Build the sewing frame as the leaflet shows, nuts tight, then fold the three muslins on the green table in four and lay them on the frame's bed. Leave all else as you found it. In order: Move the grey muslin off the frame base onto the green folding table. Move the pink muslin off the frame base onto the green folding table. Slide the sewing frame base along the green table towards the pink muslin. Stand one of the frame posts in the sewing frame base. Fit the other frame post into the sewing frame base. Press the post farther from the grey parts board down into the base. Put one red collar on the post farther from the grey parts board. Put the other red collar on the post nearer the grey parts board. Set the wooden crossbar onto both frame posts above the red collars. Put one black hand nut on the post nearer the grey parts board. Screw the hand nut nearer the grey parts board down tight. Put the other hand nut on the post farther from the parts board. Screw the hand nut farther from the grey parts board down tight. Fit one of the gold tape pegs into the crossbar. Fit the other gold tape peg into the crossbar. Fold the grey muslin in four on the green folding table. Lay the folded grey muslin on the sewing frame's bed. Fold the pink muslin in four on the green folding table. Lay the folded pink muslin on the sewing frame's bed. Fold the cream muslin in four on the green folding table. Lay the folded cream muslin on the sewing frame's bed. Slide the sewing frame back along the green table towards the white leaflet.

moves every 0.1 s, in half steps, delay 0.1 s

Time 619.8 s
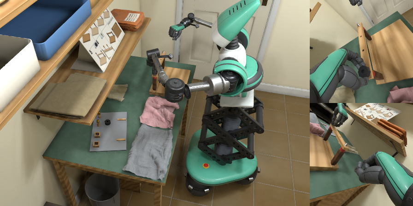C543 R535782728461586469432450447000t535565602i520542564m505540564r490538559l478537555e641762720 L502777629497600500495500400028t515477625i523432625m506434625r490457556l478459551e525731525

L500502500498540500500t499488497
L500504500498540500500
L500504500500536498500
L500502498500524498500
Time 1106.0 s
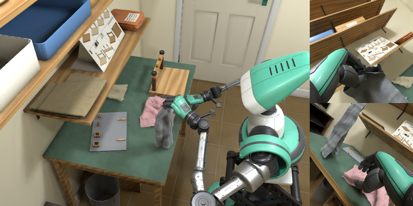C543 R543799556445582484422443476030t515524624i521569625m504569625r487569622l472571609e665749593 L517733507441550563534587464000t516468623i524455624m504454625r487453622l473451609e545752385

hold
hold
hold
hold
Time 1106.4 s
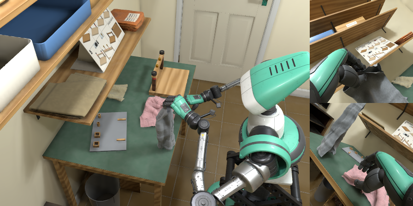C543 R543799556445582484422443476030t515524624i521569625m504569625r487569622l472571609e665749593 L517733507441550563534587464000t516468623i524455624m504454625r487453622l473451609e545752385

hold
hold
hold
hold
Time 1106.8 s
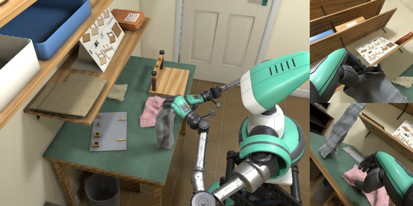C543 R543799556445582484422443476030t515524624i521569625m504569625r487569622l472571609e665749593 L517733507441550563534587464000t516468623i524455624m504454625r487453622l473451609e545752384

hold
hold
hold
hold
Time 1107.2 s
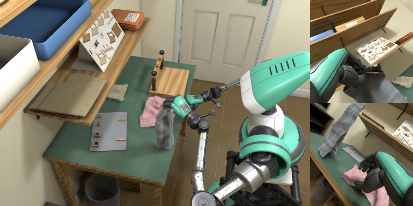C543 R543799556445582484422443476030t515524624i521569625m504569625r487569622l472571609e665749593 L517733507441550563534587464000t516468623i524455624m504454625r487453622l473451609e545752384

hold
hold
hold
hold
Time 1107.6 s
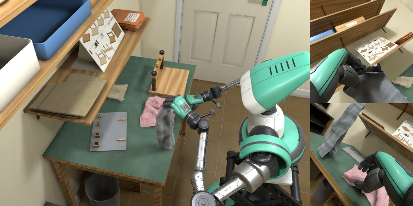C543 R543799556445582484422443476030t515524624i521569625m504569625r487569622l472571609e665749593 L517733507441550563534587464000t516468623i524455624m504454625r487453622l473451609e545752384

hold
hold
hold
L500498500
L499496496498496498500
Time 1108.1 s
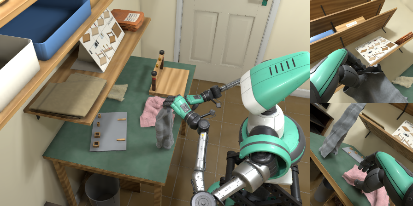C543 R543799556445582484422443476030t515524624i521569625m504569625r487569622l472571609e665749593 L517733507441550563534587464000t516468623i524455624m504454625r487453622l473451609e545752384

L500494490497492496500
L501490484495486495500
L498488478495482493500
L498486476495480493500
